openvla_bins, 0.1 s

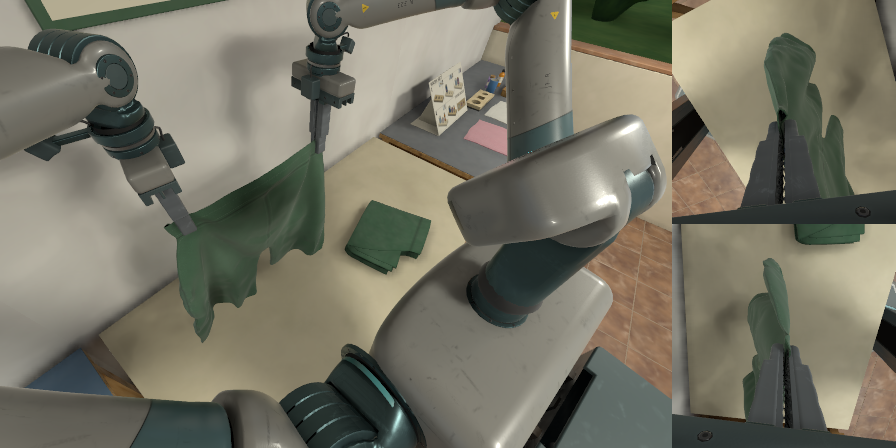R -42 -179 692, -11 70 71, 76 52 -40, 3. L -259 0 519, 1 62 78, -57 -64 52, 3. Base. Camera 955, 5 -66 -75

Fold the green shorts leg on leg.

126 121 123 128 128 128 0 126 121 123 128 128 128 0 128 128 128
